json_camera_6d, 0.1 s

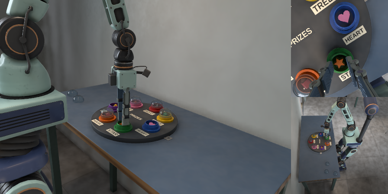R -81 74 836, -4 94 33, 41 32 -85, 35. Base. Camera 412, 4 -94 -33
{"arm": {"position": [-0.081, 0.074, 0.836], "rotation": [0.909, -0.107, 0.403, 0.415, 0.315, -0.853], "gripper": 0.035}, "base": [0.000, 0.000, 0.000]}

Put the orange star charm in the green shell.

{"arm": {"position": [-0.080, 0.073, 0.835], "rotation": [0.909, -0.106, 0.402, 0.415, 0.315, -0.854], "gripper": 0.025}, "base": [0.000, 0.000, 0.000]}
